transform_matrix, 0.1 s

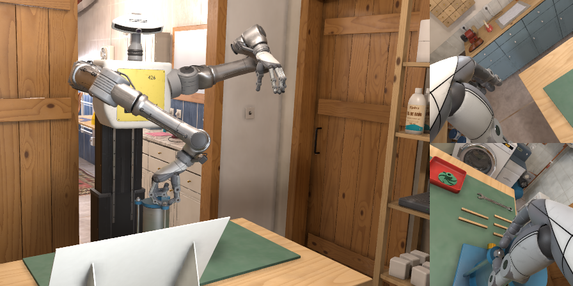R 613 -141 183, 0 0 -100, -32 -95 0, 8, tips 17 34 122, 18 68 124, 7 47 80, -11 44 71. L 521 341 553, 0 0 -100, -100 0 0, 104, tips 9 10 133, 25 -112 135, 7 -113 135, -11 -113 131. Base. Camera 1878 -829 626, -81 56 -16, 56 83 4
right matrix: 0.947 -0.322 -0.001 0.613 -0.322 -0.947 -0.005 -0.141 0.001 0.005 -1.000 0.183; gripper: 0.008; thumb: 0.017 0.034 0.122; index: 0.018 0.068 0.124; middle: 0.007 0.047 0.080; ring: -0.011 0.044 0.071
left matrix: 0.000 -1.000 -0.002 0.521 -1.000 0.000 0.000 0.341 0.000 0.002 -1.000 0.553; gripper: 0.104; thumb: 0.009 0.010 0.133; index: 0.025 -0.112 0.135; middle: 0.007 -0.113 0.135; ring: -0.011 -0.113 0.131
base: 0.000 0.000 0.000

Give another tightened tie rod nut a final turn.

right matrix: 0.947 -0.320 -0.001 0.613 -0.320 -0.947 -0.005 -0.141 0.000 0.005 -1.000 0.183; gripper: 0.005; thumb: 0.017 0.036 0.122; index: 0.019 0.065 0.124; middle: 0.007 0.047 0.081
left matrix: 0.000 -1.000 -0.002 0.521 -1.000 0.000 0.001 0.341 -0.001 0.002 -1.000 0.553
